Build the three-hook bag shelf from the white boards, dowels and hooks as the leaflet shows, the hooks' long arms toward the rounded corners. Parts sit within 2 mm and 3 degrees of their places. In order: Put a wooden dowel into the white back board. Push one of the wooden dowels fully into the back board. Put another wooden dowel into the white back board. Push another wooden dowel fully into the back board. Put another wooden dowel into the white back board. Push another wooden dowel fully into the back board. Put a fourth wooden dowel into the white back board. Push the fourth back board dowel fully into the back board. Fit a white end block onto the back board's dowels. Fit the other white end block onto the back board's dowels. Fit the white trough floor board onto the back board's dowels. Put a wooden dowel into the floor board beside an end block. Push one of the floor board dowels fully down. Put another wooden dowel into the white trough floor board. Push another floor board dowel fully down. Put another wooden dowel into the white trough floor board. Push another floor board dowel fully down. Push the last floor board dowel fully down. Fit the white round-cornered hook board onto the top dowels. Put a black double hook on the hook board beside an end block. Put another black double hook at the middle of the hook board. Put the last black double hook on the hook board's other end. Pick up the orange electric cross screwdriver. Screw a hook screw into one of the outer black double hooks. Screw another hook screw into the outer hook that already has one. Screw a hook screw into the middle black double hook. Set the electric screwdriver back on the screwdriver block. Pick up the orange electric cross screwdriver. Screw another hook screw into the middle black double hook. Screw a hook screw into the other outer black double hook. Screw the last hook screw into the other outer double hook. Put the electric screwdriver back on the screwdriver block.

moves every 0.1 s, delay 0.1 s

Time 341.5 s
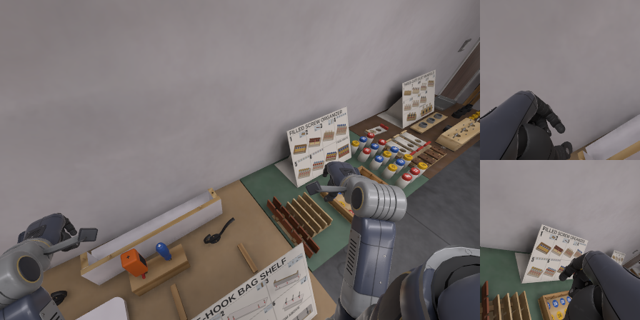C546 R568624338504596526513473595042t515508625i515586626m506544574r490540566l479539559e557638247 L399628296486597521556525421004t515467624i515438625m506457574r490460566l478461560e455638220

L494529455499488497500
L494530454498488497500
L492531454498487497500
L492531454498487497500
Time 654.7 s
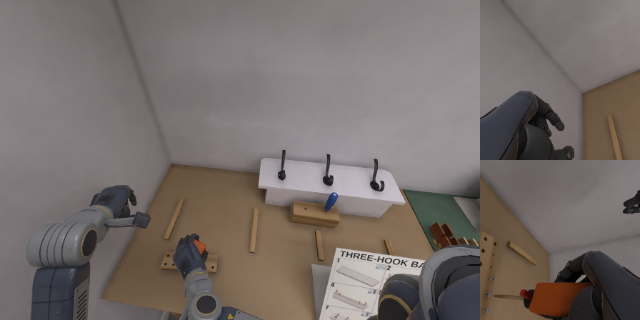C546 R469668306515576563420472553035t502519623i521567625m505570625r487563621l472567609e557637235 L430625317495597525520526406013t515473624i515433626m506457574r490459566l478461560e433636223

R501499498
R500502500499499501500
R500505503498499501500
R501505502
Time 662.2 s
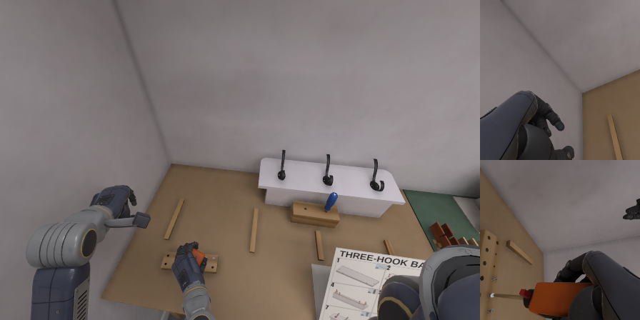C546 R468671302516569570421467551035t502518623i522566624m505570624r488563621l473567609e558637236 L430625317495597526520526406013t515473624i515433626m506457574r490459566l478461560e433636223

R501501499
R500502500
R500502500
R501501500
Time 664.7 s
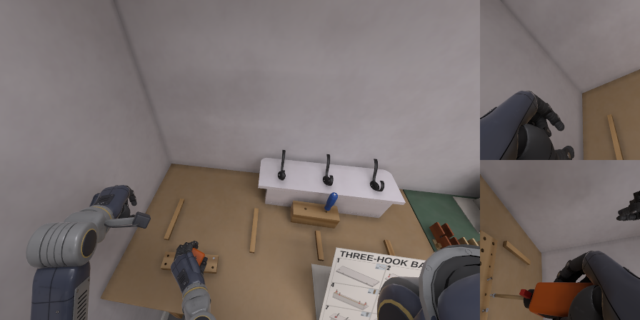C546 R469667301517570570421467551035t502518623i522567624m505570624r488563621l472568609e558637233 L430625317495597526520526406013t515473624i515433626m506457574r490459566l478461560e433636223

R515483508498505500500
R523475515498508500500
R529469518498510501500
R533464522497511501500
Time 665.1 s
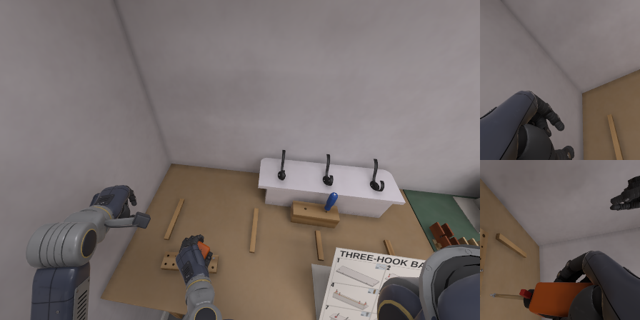C546 R474661305521571567424469558035t502519623i522567624m505570624r488563621l473567609e558636230 L430625317495597526520526406013t515473624i515433626m506457574r490459566l478461560e433636223

R533463522497511501500
R533463522497511501500
R533464523497512500500
R534465523497512500500
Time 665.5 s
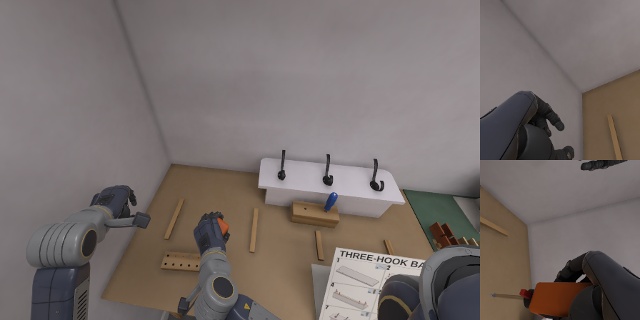C546 R489646315531575559436470571035t502519623i522567624m505570624r488563621l473567609e556636230 L430625317495597526520526406013t515473624i515433626m506457574r490459566l478461560e433636223

R535467523497512500500
R537470524497512501500
R539473526497512501500
R541480527496512501500
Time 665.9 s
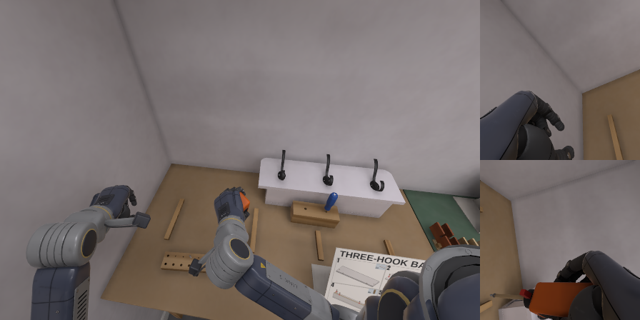C546 R504632326540577549450474582035t502519623i522567624m505570624r488563621l473567609e560637254 L430625317495597526520526406013t515473624i515433626m506457574r490459566l478461560e433636223

R542486527497512500500
R543492528497512500500
R544496530497512500500t508539487i498481493m500488496r501498500l499499500
R544498531497512501500
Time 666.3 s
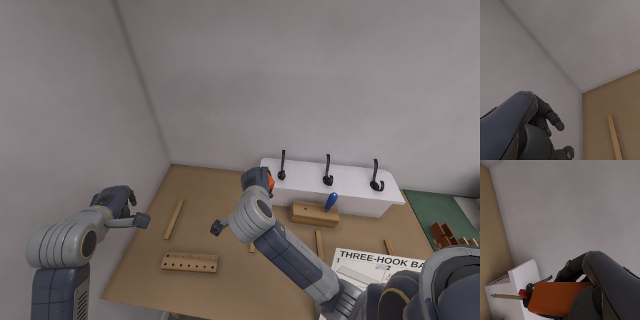C546 R522626338547580537466478591034t499520622i522567624m505571624r488562621l473567609e563635264 L430625317495597526520526406013t515473624i515433626m506457574r490459566l478461560e433636223

R544499530498511501500t511538489m500487496r499500500l499500500
R544499529498511500500r499502500l500501500
R544498529497511500500
R544499529497511501500t512538489r500501500e513490521
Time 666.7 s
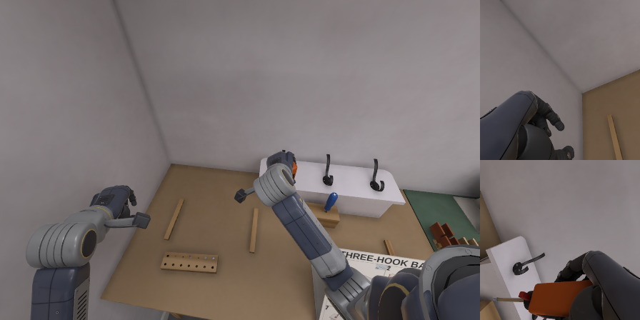C546 R541627351552582524483482597034t499520622i521567624m505571625r488562621l472567609e566633270 L430625317495597526520526406013t515473624i515433626m506457574r490459566l478461560e433636223

R544501529498511501500r500498500l500498500e514489519
R544503530498511501500
R543505530497511501500
R543507529497512500500t513538488r500502500l499501500
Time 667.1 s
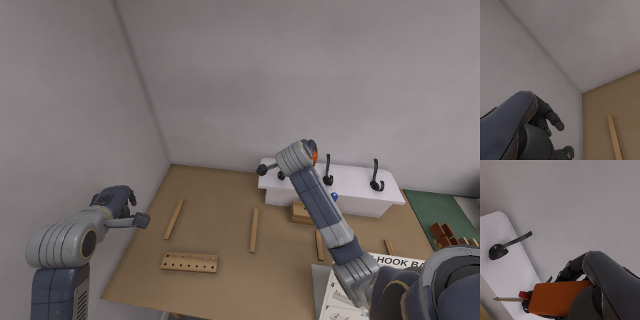C546 R561628365553584511500487599034t499520622i521567624m505571625r487562621l472566609e571628278 L430625317495597526520526406013t515473624i515433626m506457574r490459566l478461560e432636223

R542508528498512500500r500504501l499502500
R542508529498511501500
R542508529497511501500r500498499l501500500
R539508527498510500500e508479523
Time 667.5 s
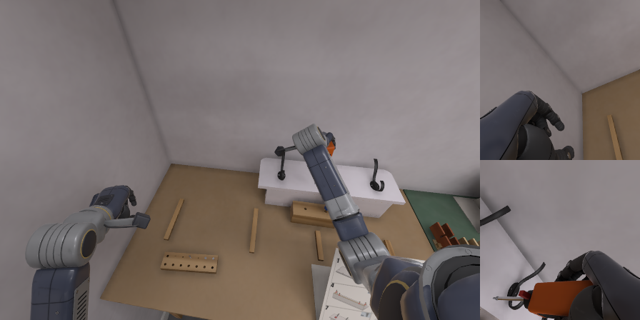C546 R580632378553585497518492598034t500520622i521567624m505571625r487565622l471568609e575622287 L430625317495597526520526406013t515473624i515433626m506457574r490459566l478461560e432636223

R534508524498509500500e507479521
R526505517499507500500
R516502510500504500500
R506500504
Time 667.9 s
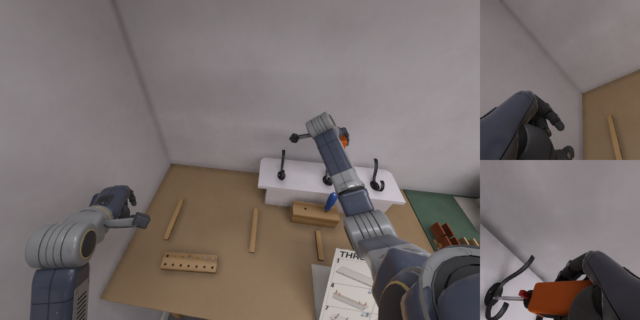C546 R595636388551585486532497595035t500520622i521568624m505571625r487562620l472567609e577613296 L430625317495597525520526406013t515473624i515433626m506457574r490459566l478461560e432636222

R500498500500500499500
hold
hold
Rt513538489l499499500
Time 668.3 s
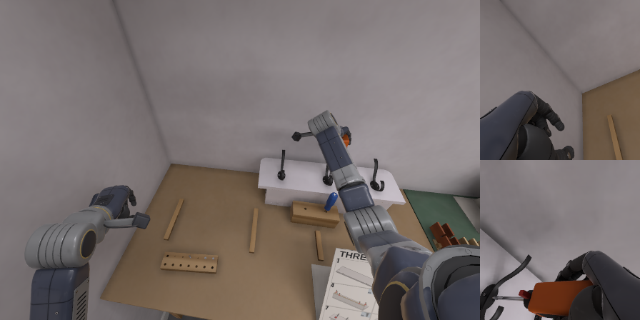C546 R597636389551585485533497594035t500520622i521568624m505571625r487562620l472567609e577612297 L430625317495597526520526406013t515473624i515433626m506457574r490459566l478461560e432636223

hold
hold
R498498498t513539488l501500500
hold
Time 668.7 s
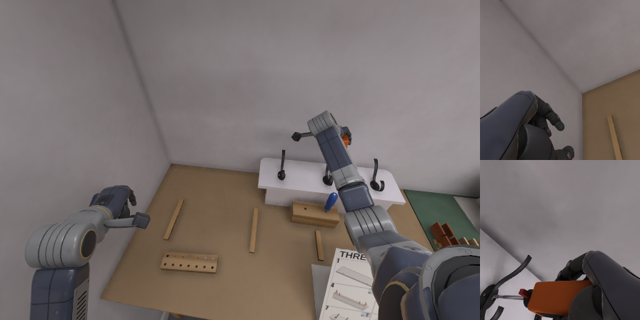C546 R597636389551585485533497594035t502520623i521568625m505571625r487562620l471567609e577612297 L430625317495597525520526406013t515473624i515433626m506457574r490459566l478461560e432636222

hold
hold
R499488498
R500478498
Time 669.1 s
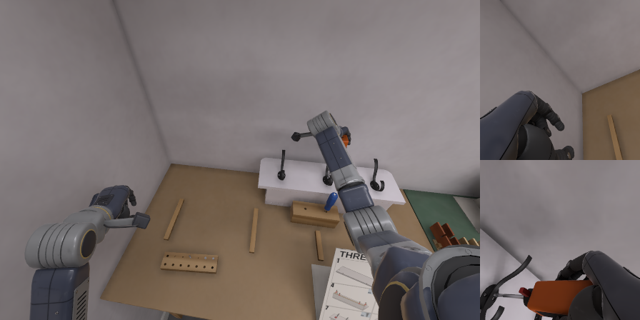C546 R597636389551584485533497594035t503520623i521568625m505571625r487562620l472567609e577612297 L430625317495597526520526406013t515473624i515433626m506457574r490459566l478461560e432636223

R500473498
R499473498
R499474499
R499478499
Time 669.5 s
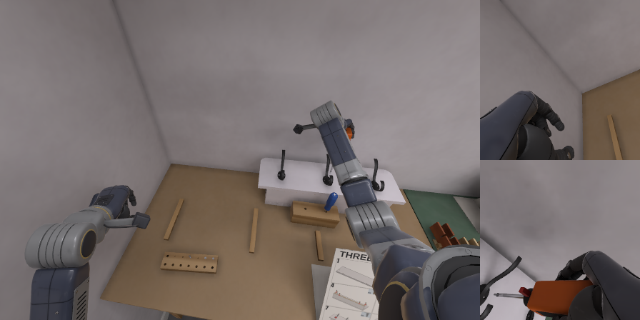C546 R597627389551585485533497594035t503520623i521569625m505571625r487562620l472567609e578609299 L430625317495597526520526406013t515473624i515433626m506457574r490459566l478461560e432636223

R499487498
R499494498t510538488m500487496
hold
hold
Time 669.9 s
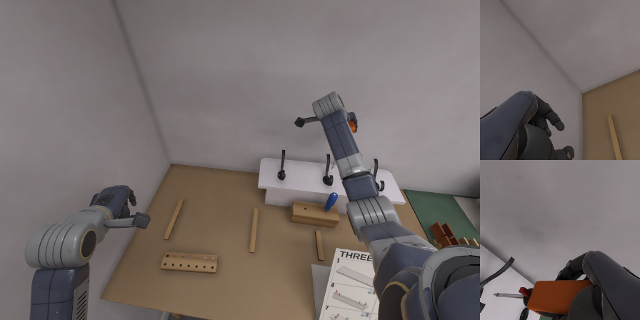C546 R597621389551584485533497594035t503520623i521569625m505571625r487562620l472567609e578607301 L430625317495597525520526406013t515473624i515433626m506457574r490459566l478461560e432636223

R500507498500500502500
R500516497500499503500
R500522496501497503500
R500523496501497504500
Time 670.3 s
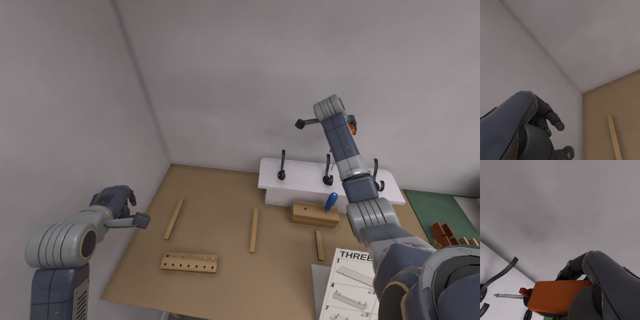C546 R597625389549586485532498595035t502520623i521569625m504571625r487562620l472567609e578608300 L430625317495597525520526406013t515473624i515433626m506457574r490459566l478461560e432636223

R501520496500498504500
R501514497500498502500
R499507498500499501500
hold
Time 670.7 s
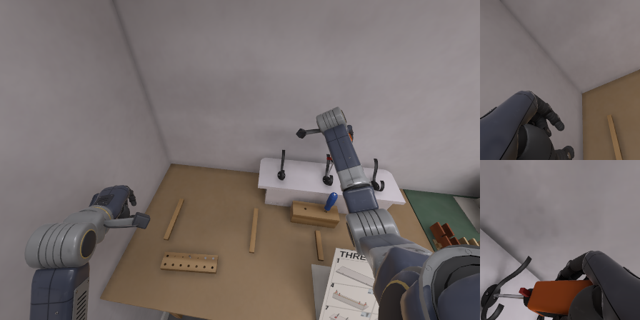C546 R597634388546588488529499596035t502520623i521569625m504572625r487562620l472567609e578613296 L430625317495597526520526406013t515473624i515433626m506457574r490459566l478461560e432636223

hold
hold
Rt509538488i500478492r500500501
hold
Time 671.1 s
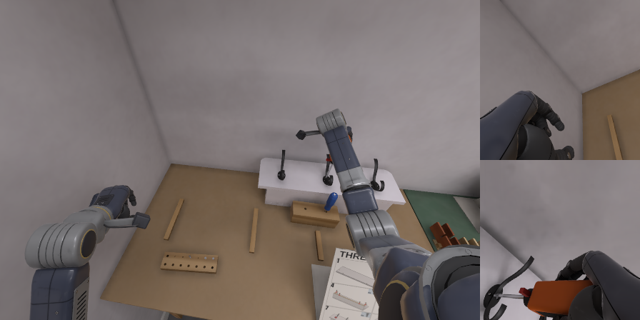C546 R597635388545588487529499596035t502520623i521569625m504572625r487562620l472567609e578613296 L430625317495597525520526406013t515473624i515433626m506457574r490459566l478461560e432636223

hold
R500497498i498479492r500503501l501500500
hold
hold
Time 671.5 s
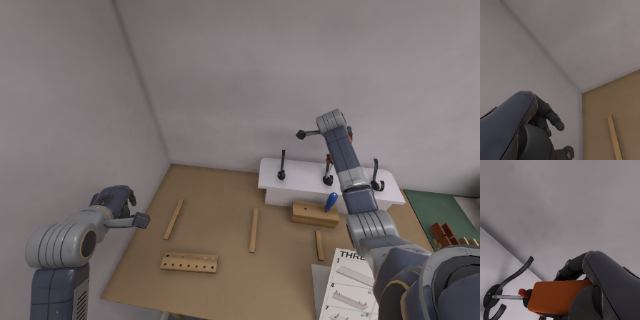C546 R597635388545588487529499596035t501520623i522568625m505572625r487562621l472567609e578613296 L430625317495597525520526406013t515473624i515433626m506457574r490459566l478461560e432636223

hold
R497501499501500500500t511538488r500499499l500498499
R495504499502500499500
R495505499502500499500
